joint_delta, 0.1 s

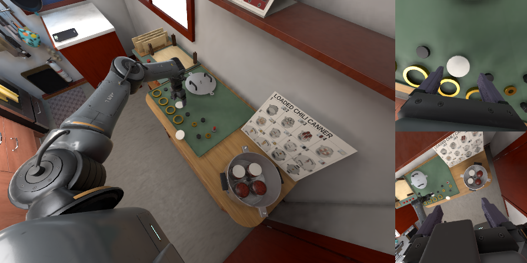R joints 152 2 -137 52 74 111 -53, 450 -13 747, 16 11 -98, -31 -94 -16, 94. L joints 84 48 -125 46 -57 23 -77, 527 577 64, 0 0 -100, 13 -99 0, 80. Torso joints 767. Base. Head 47 63. Camera 203 46 790, 31 33 -89, 73 -68 0

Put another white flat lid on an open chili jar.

R500500500500501500500500 L492492494475507512489500 B500500500
